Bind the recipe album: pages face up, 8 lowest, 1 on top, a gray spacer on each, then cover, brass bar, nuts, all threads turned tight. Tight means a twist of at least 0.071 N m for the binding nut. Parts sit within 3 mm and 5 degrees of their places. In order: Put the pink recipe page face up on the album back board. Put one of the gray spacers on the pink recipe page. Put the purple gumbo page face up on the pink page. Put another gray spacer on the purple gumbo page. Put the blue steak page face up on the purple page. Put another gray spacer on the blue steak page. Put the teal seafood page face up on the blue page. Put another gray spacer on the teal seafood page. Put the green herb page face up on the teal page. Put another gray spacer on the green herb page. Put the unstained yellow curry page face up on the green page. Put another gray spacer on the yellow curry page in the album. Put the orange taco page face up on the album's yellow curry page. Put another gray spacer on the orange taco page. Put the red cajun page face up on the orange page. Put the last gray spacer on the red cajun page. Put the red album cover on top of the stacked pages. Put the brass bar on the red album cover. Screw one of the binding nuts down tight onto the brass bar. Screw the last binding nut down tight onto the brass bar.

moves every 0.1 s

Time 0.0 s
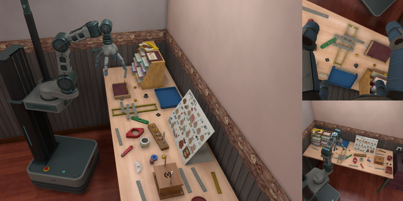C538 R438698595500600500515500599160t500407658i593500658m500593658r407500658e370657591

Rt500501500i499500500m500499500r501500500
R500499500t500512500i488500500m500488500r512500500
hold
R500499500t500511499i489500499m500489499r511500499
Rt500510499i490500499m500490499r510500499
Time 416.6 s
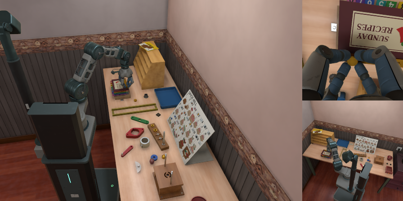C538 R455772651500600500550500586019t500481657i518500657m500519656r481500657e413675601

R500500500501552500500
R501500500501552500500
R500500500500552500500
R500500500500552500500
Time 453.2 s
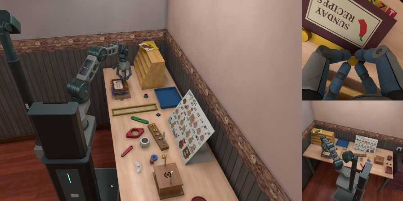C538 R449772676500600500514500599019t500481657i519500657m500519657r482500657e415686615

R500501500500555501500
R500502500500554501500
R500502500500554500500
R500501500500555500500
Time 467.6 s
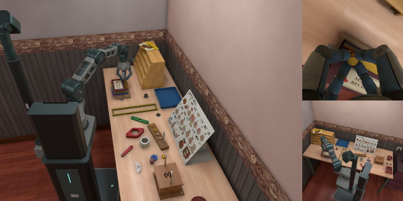C538 R449772676500600500493500400020t500481657i520500656m500519657r481500657e412692616

R500500500500517500500t500497500i503500500m500503500r497500500
Rt500495500i505500500m500505500r495500500
Rt500493500i507500500m500507500r492500500
R500500500500500500500i505500500r494500500
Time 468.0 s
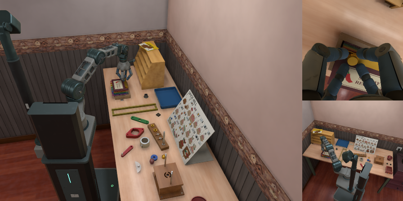C538 R449772676500600500484500401031t500475657i525500657m500525657r475500657e412693616

Rt500497501i503500501
hold
R500500500500496500500
R500500500500488499500
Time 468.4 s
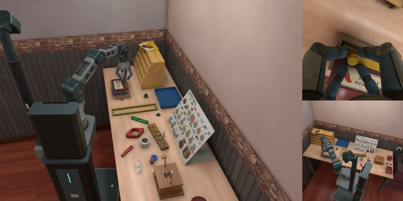C538 R449772676500600500488500401035t500473658i527500657m500527657r473500657e412693616

R500500500500475499500
R500500500500460500500e500499499
R500500500500450500500
R500500500500447500500
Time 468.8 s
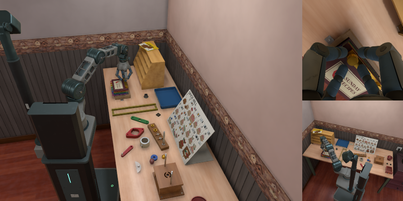C538 R449772676500600500546500411036t500473658i527500657m500527657r473500657e411692616

R500499500500447500500
R501500500500447500500
R500500500499446500500
R500500500499446500500
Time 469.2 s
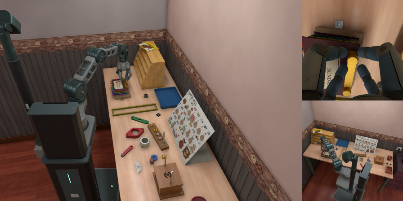C538 R449772676500600500595500470036t500473658i527500657m500527657r473500657e413690615

R500500499500447500500e501499500
R500500500500447500500
R499500500500447500500
R500500500499447500500
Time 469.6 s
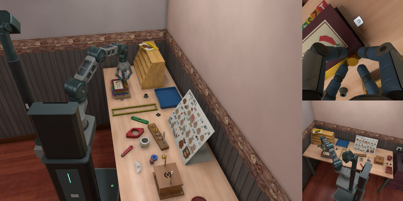C538 R449772676500600500589500545036t500473658i527500657m500527657r473500657e413689615

R501500499499447500500
R500499500500446500500
R500500500500446500500
R500500500500447500500
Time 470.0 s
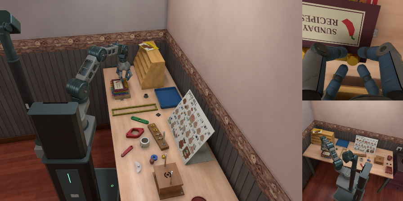C538 R449772676500600500531500595036t500473658i527500657m500527657r473500657e415687615

R500500500499447500500
R500500500499447500500
R500500500500447500500
R500500500500447500500
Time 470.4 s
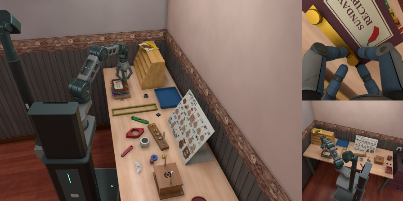C538 R449772676500600500456500590036t500473658i527500657m500527657r473500657e417686614

R500500500500447500500
R500500500500447500500e501499500
R500500500500452500500t500505500i495500500m500491500r509500500
R499499500500463499500
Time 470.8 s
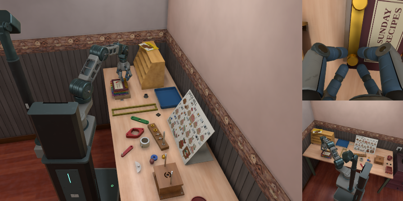C538 R449772676500600500407500538030t500475658i525500658m500524657r476500657e418685614

R500500500500477499500t500505500i495500500m500496500r504500500
R501500500500490500500t500505500i495500500m500496500r504500500
R500500500t500503500i497500500m500499500r501500500
Rt500502498i496500498m500495498r505500498
R500500500500500500500t500503497i494500496m500492496r507500496
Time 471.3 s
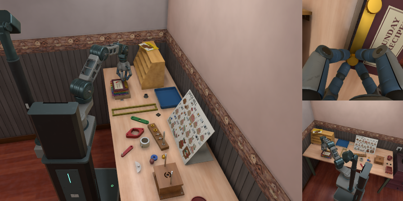C538 R449772676500600500403500524021t500480657i520500657m500520657r480500657e418684614

R500500500t500503498
R500500500500501500500t500504499i494500497m500492497r508500497
R500499499500508500500i494500498r507500498
R500500499500518500500
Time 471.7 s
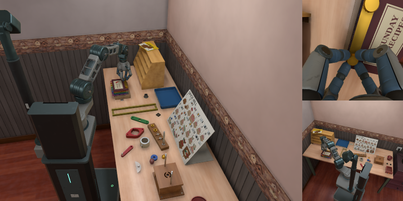C538 R449772676500600500405500532020t500480657i520500656m500519657r481500657e418685614

R500500500500533500500
R500500500500546500500i493500498m500492497r508500497
R500500500500552500500t500505498i492500497m500491496r509500496
R500500500500553500500t500506497i491500496m500490495
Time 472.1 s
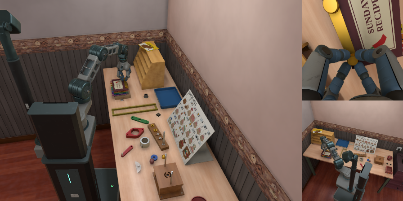C538 R449772676500600500445500583019t500480657i520500657m500519657r481500657e417685614

R500500500500554500500r510500495
R500500500500554500500
R499500500501553500500
R499500500501553500500
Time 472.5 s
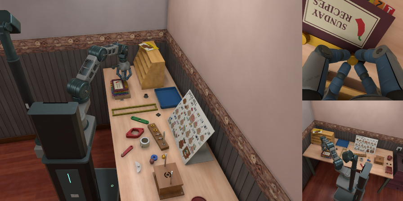C538 R449772676501600500520500598019t500481656i520500657m500518657r482500657e415686615

R499500500500553500500
R500500500500554501500
R500500500501554500500
R500500500501553500500e495506500
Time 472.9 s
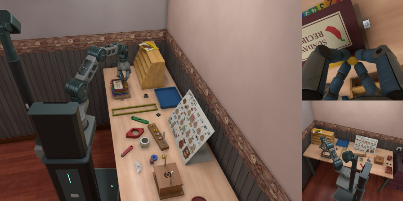C538 R449772676500600500583500556019t500481656i520500657m500518657r482500657e414688615

R500500500500553500500
R500500500500554500500
R501500500501554500500
R500500500501553500500
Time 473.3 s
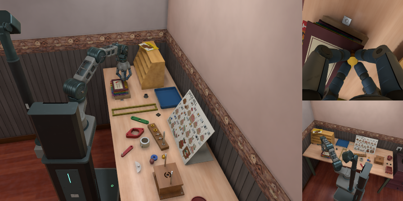C538 R449772676500600500598500481019t500481656i520500657m500518657r482500657e413690615

R500500500500553500500
R501500501500554500500
R500500501500554500500t500505498i491499496r510499495
R500500500501554500500
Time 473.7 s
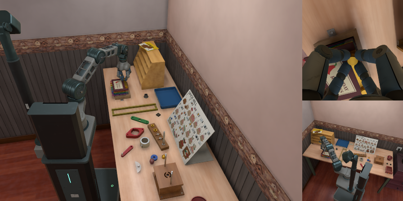C538 R449772676500600500556500417019t500481656i519500657m500518657r482500657e412691616

R501500500501553500500
R501500500500552500500t500504499i493499497m500492497r508499496
R501500500500543500500t500501500i498500499m500497499r503500499
R500500500500531500500t500499500i501500500m500501500r499500500
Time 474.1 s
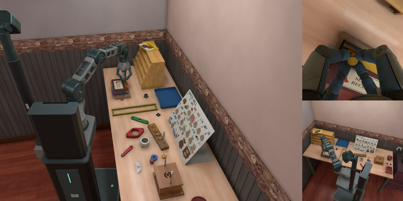C538 R449772676500600500491500400020t500480657i520500657m500519657r481500657e412692615

R500500500500517500500t500497500i503500500m500503500r497500500
Rt500495500i505500500m500505500r495500500
Rt500493500i507500500m500508500r492500500
Rt500496500i505500500
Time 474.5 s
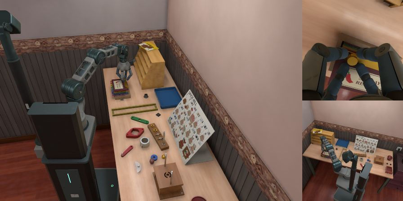C538 R449772676500600500482500402032t500474657i525500657m500525657r475500657e412692616

Rt500498500m500504500r496500500
R500500500500495500500e498503500
R500499500500488500500
R499499500500475500500
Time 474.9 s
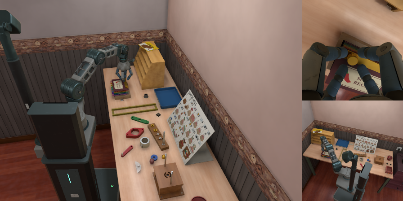C538 R449772676500600500494500400035t500473657i527500657m500527657r473500657e411693616

R500500500500461500500
R500501500500451500500
R500500500500448499500
R500500500500448499500
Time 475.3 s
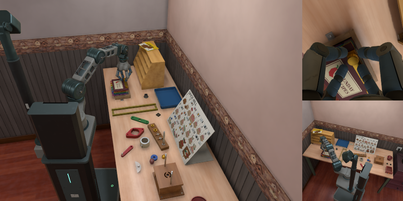C538 R449772676501600500560500420035t500473657i527500657m500527657r473500657e412691616

R500500500499448500500
R500500500499447500500
R500499500500447500500
R500499500500447500500e501499500
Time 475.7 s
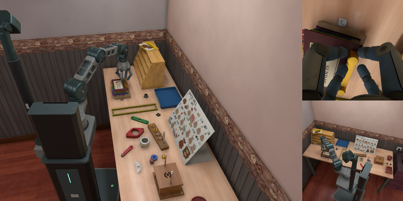C538 R449772676501600500599499485035t500473657i527500657m500527657r473500657e413689615

R500500500500448500500
R500501500499448500500
R500500500499448500500
R500500500499447500500
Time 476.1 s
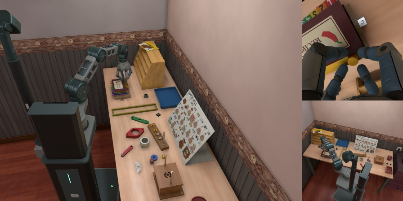C538 R449772676500600500582500557035t500473657i527500657m500527657r473500657e414689615

R500500500500447500500
R500500500500448500500
R500500500500448500500
R500499500499448500500
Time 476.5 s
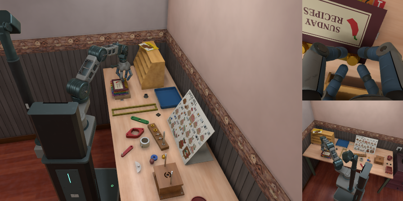C538 R449772676500600500519500598035t500473657i527500657m500527657r473500657e415687615

R500499500499447500500
R500500500500447500500
R500500500500448500500e501499500
R499500500499448500500
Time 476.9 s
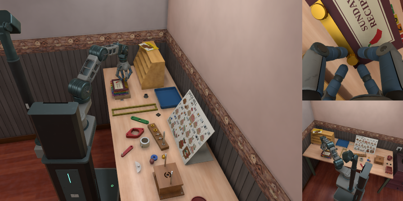C538 R449772676500600500445500584035t500473657i527500657m500527657r473500657e416686615

R500500500499448500500
R500501500500453500500t500504500i491500500m500495500r504500500
R501500500500463500500
R499499500500477500500t500504500i496500500r504500500
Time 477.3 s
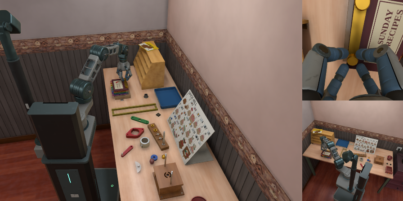C538 R449772676500600500407500537028t500476657i521500657m500523657r476500657e418685614

R500500500500490500500t500504500i496500500m500495500r505500500
Rt500504500i501500500m500495500
R500500500t500504500r505500500
Rt500501500i497500499m500498499r502500499
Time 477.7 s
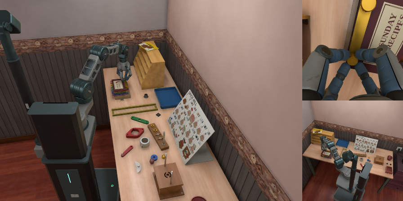C538 R449772676500600500405500532021t500480658i521500657m500520658r480500657e418685614

R500500500500502500500t500502498i493500497m500496497r504500497
R500500500500508500500t500503498i492500497m500495497r505500497
R500500500500517500500m500494497
R500499500500532500500i494500498m500495498
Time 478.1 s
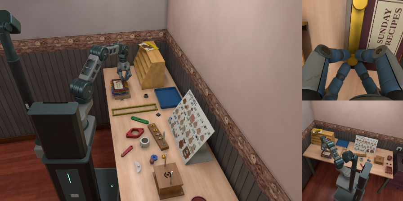C538 R449772676500600500413500549020t500480657i519500657m500519656r481500656e418685614

R500499500500545500500t500503498
R500500500501552500500t500504498i493500497m500494497r506500497
R500500500501553500500t500505498i492500496m500493497r507500497
R500499500500553500500i491500496m500492496r508500497
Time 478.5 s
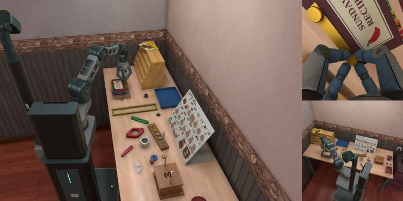C538 R449772676500600500469500595019t500481656i519500657m500519656r481500656e416686615

R500500500500552500500
R500500500500552500500
R500500499500552500500
R500500499500553500500
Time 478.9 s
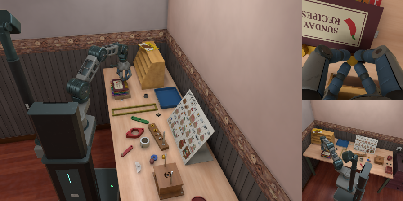C538 R449772676500600500543500590018t500481656i518500657m500518656r481500657e415687615

R500500499500553500500e495505500
R500500500501553500500
R499500500501552500500
R500500500501552500500
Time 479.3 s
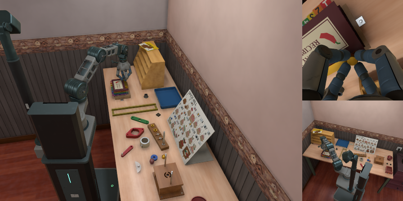C538 R449772676500600500594500534018t500481656i518500657m500518656r481500657e413689615

R500500500500552500500
R500500500500553500500m499493497
R500500500500553500500
R500500500501552500500
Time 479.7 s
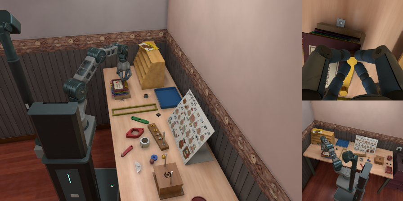C538 R449772676500600499591500459018t500481656i518500657m500518656r481500657e413690616

R500500501501552500500m499494497
R500500501501553500500m499493497
R500500501500553500500m499493497e496506500
R500500500500552500500m499493497
